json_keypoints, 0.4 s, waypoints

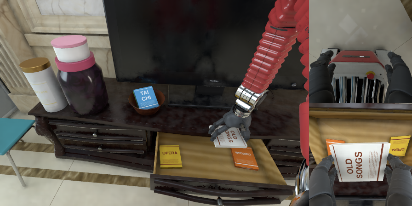R 348 -573 221, 5 -5 -100, 67 74 0, 123, tips 18 -70 148, 18 68 148, -18 69 148, -18 -69 147. L 325 -21 44, 0 0 -100, 0 -100 0, 126, tips 18 74 147, 18 -74 147, -18 -74 147, -18 74 147. Head -40 39. Camera 225 -55 751, 59 -50 -63, -64 -76 0
{"right": {"points": [341.8, -566.9, 341.1, 300.2, -626.2, 221.8, 396.0, -520.7, 221.1], "thumb": [18.4, -70.0, 147.8], "index": [18.4, 68.5, 147.7], "middle": [-18.4, 68.7, 147.9], "ring": [-18.4, -69.2, 147.5]}, "left": {"points": [325.5, -20.4, 164.5, 325.4, -93.9, 44.8, 325.3, 52.2, 44.2], "thumb": [18.4, 74.0, 146.6], "index": [18.4, -74.1, 146.5], "middle": [-18.4, -74.1, 146.5], "ring": [-18.4, 74.1, 146.5]}, "head": [-0.701, 0.682]}

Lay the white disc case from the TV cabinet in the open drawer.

{"right": {"points": [335.6, -531.2, 265.4, 295.9, -581.6, 145.5, 386.8, -491.5, 145.9], "thumb": [18.4, -52.6, 151.8], "index": [18.4, 38.6, 152.7], "middle": [-18.4, 39.7, 152.9], "ring": [-18.4, -37.5, 152.7]}, "left": {"points": [325.4, -20.5, 164.3, 325.3, -94.0, 44.6, 325.2, 52.1, 44.0]}}
